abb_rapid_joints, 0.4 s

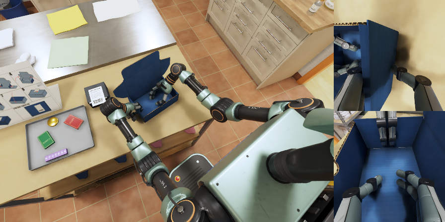R joints 34 -8 62 38 -92 7, 591 0 906, 1 71 -71, 100 1 1, 30, tips 0 -24 146, 12 23 147, -12 23 147. L joints 34 0 71 28 -103 -81, 590 127 907, 2 -46 -89, -3 88 -47, 9, tips 0 10 141, 12 -16 145, -12 -16 146. Torso joints 760. Base. Camera 189 236 1780, 31 -26 -91, -61 -79 2
T_ROB_R: MoveAbsJ [34.3,-8.3,62.1,38.1,-91.6,6.6], vmax, fine, tool0;
T_ROB_R: g_MoveTo 29.7;
T_ROB_R: Set_thumb [0.0,-23.8,145.6];
T_ROB_R: Set_index [11.5,22.8,146.9];
T_ROB_R: Set_middle [-11.5,23.1,146.6];
T_ROB_L: MoveAbsJ [33.8,-0.2,71.5,28.2,-102.5,-80.7], vmax, fine, tool0;
T_ROB_L: g_MoveTo 8.9;
T_ROB_L: Set_thumb [0.0,10.0,141.3];
T_ROB_L: Set_index [11.5,-15.8,145.4];
T_ROB_L: Set_middle [-11.5,-16.2,146.2];
Set_torso [759.8];
Set_base [0.0,0.0,0.0];

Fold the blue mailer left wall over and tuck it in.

T_ROB_R: MoveAbsJ [34.9,-8.2,60.0,38.1,-91.0,6.3], vmax, fine, tool0;
T_ROB_R: g_MoveTo 36.8;
T_ROB_R: Set_thumb [0.0,-23.9,145.5];
T_ROB_R: Set_index [11.5,23.7,147.5];
T_ROB_R: Set_middle [-11.5,36.8,149.4];
T_ROB_L: MoveAbsJ [35.0,-5.8,71.9,12.8,-105.1,-80.9], vmax, fine, tool0;
T_ROB_L: g_MoveTo 0.0;
T_ROB_L: Set_thumb [0.0,-3.4,136.1];
T_ROB_L: Set_index [11.5,0.6,139.3];
T_ROB_L: Set_middle [-11.5,2.5,138.2];
